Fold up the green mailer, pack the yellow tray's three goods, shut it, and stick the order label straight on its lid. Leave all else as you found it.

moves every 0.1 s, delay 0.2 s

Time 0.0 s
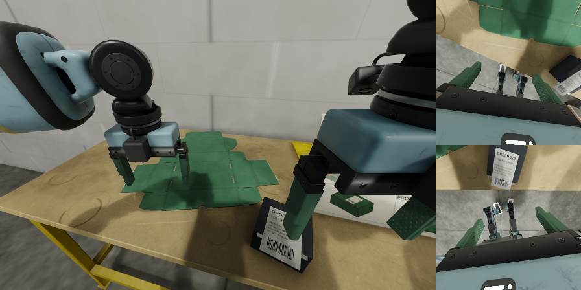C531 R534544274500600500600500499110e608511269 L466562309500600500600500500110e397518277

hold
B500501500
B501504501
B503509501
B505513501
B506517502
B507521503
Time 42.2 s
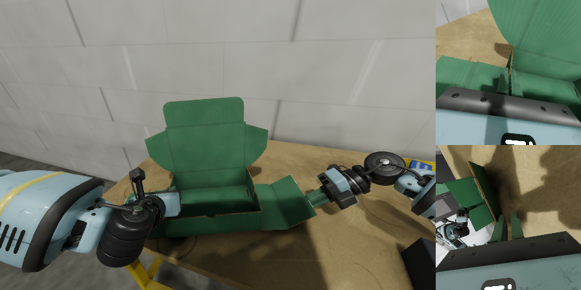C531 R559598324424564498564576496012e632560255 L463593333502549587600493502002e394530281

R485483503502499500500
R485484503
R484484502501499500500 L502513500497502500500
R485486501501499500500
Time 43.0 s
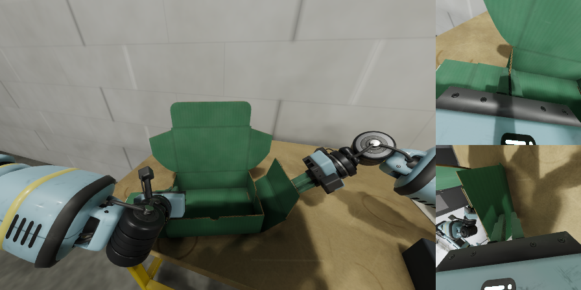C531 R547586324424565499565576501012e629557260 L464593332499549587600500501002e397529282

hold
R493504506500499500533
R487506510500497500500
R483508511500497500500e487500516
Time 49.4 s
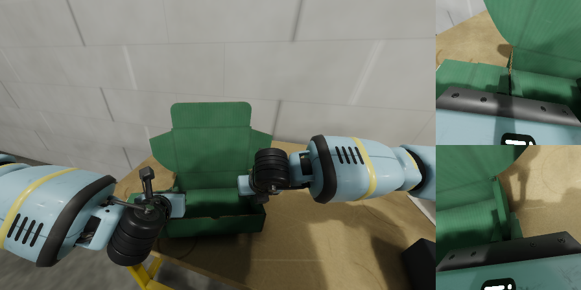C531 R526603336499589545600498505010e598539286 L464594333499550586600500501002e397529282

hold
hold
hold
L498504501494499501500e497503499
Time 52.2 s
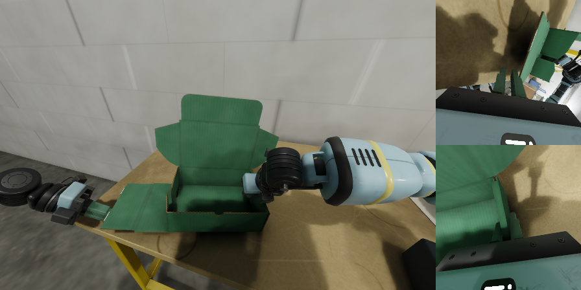C531 R528603337490589545599510504009e603541282 L429601317580560504560420504011e359557243

R492503498500496496500 L520484506
R492503498500495495500 L519481504
R492503498500495497500 L520481504501500500500
L516482503500500502500
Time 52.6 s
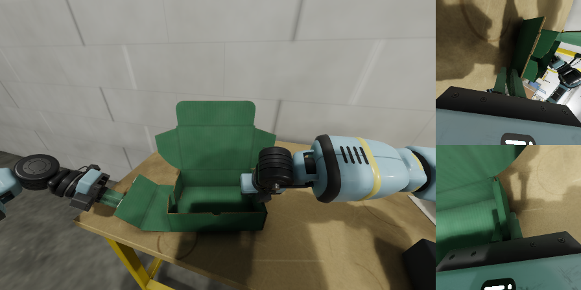C531 R527603337499589545600499503009e598539285 L438594321580560504560420503012e362556249

L516483502500499503500e503490507
L517484502500499503500e504490508
L513489502500500503500e504493507
L506495501
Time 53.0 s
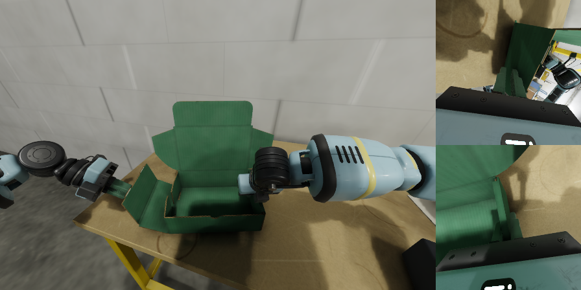C531 R527603337500589545600498503009e598539285 L444587322577564504564423503012e363553252

hold
hold
L501502501500500500533
L508505504
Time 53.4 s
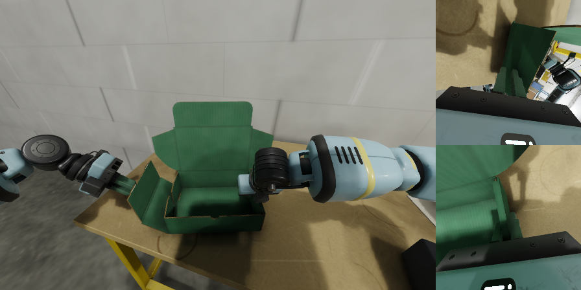C531 R527603337500589545600498503009e598539285 L445586322576564504564423503012e364552254

L516507508
L520507508
L521504506500501501500
L522502504500501502500
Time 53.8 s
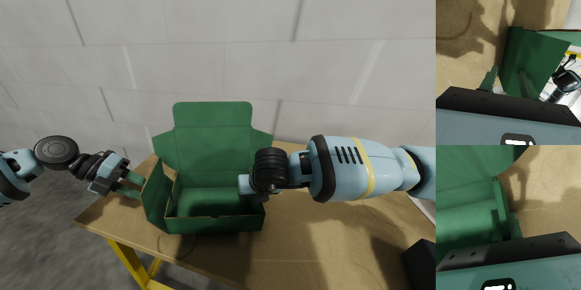C531 R526603337500589545600498504009e598539285 L451588325577564504564423503045e367553258

L523500503500500503500
L521499501500499507500e511489514
L520498501499499512500e514482517
L519499501499500517500e520479522
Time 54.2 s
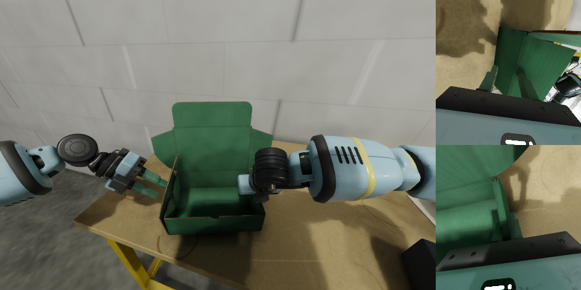C531 R526603337499589545600498505009e598539285 L460588326573568503568427503045e371551264

L519501501499500521500e526476525
L516507501499500524500e531474526
R497503499 L511512500499500523500
L505510500499500515500
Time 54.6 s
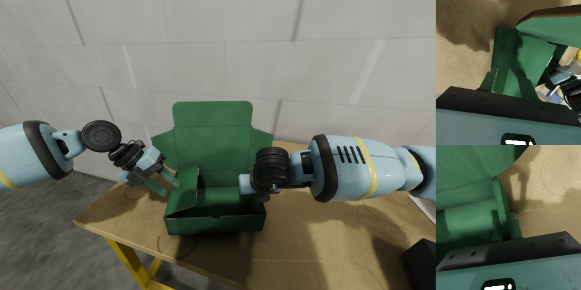C531 R527603337499589545600498505009e598539285 L467588326550587502587450503045e382541274

hold
hold
hold
L500504501503499510500
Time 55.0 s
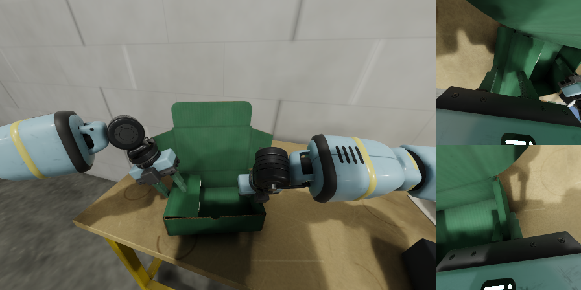C531 R526603337499589545600498505009e598539285 L468590326538593502592462504045e387538277

L501507501507498520500
L502510503510497523500
L500514505511498522500
L497516508512499521500e528485511
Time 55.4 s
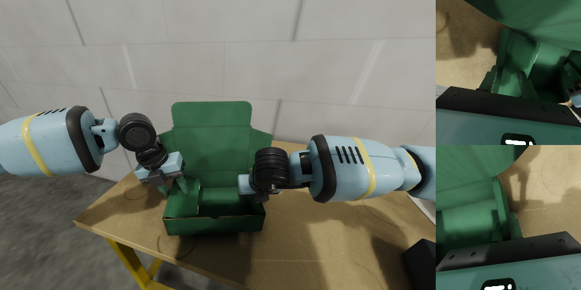C531 R526603337499589545600499505009e598539285 L469593327512598513599487504045e394532281

L495516510513500521500
L493515511513501521500
L492514510512501519500
L495508507508501512500
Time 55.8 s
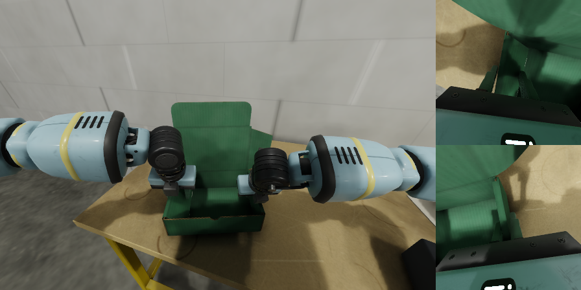C531 R526603337499589546600498505009e597539285 L467599331482593532598517503045e406528285

hold
hold
L500501501500500500500
hold
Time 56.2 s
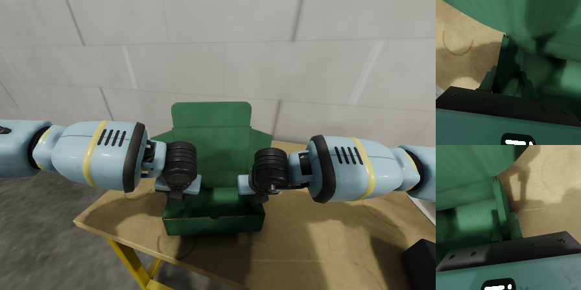C531 R526603337499589546600499505009e598539285 L466601332476590537597524504045e410527287

L499501501500500500490
L498501500500500500490
L496501500500500501490
L495502500
L494502500
L493502500499499501460
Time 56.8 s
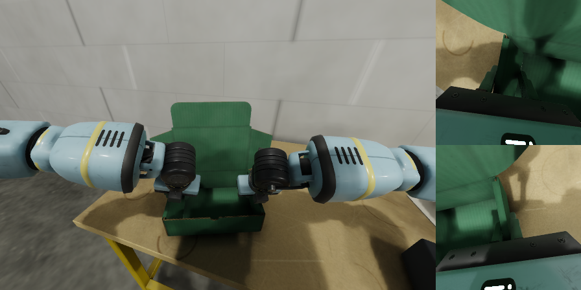C531 R526603337499589546600499505009e597539285 L465601332477590537597524504043e409527286

L494503501499499500490
L499505501500500496490
L502507500500500493491e490504497
L503508500500500491492e489504496
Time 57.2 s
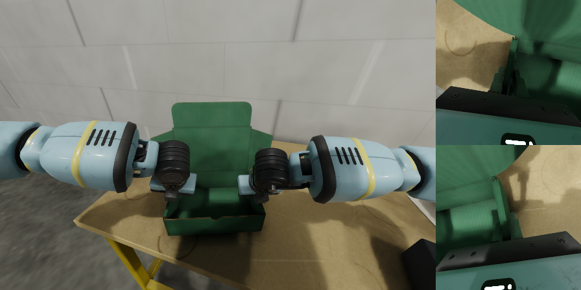C531 R526603337499589546600499505009e598539285 L464600332484591537599516504016e404528285

L503508500500500493493e491505497
L502508500500500498495e497505500
hold
hold
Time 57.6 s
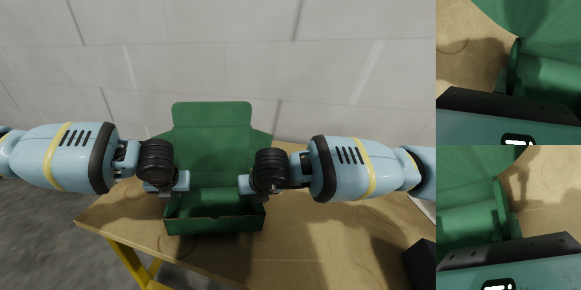C531 R526603337499589546600499505009e598539285 L464600332497593538600501504009e397530282

L501508500499500502500
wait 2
L499508505504500505500
L497509510508501508500
L496513510507500507508
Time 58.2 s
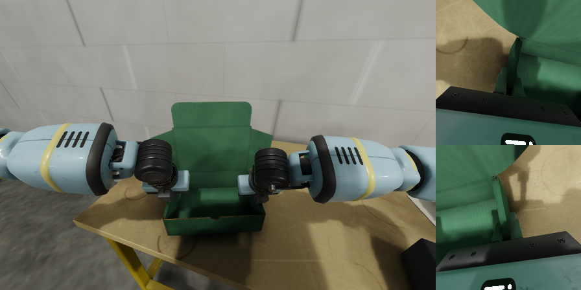C531 R526603337499589546600499505009e598539286 L464600333496592539600502504009e398530282

L496518507
L496523504502498506508
L496523502500499504508
L497519502499499504500
